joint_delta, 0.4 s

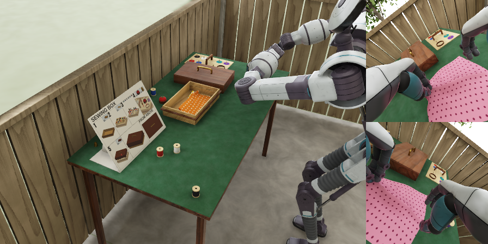R joints 86 95 -85 116 54 -36 47, 569 -548 76, 0 3 -100, 100 -10 -1, 52, tips 21 22 153, 30 94 155, 5 94 155. L joints 91 -7 -87 92 28 -96 88, 588 -359 89, 0 -1 -100, -100 9 0, 0, tips 21 -53 153, 31 -64 155, 5 -61 154. Torso joints 451. Base. Camera 118 1625 1158, 36 -73 -58, -89 -45 1

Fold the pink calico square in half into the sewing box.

R499499499499497501503500t501500501i500500500m500500500 L502499501499501499499500t503480492i498513494m501507496 B500500500
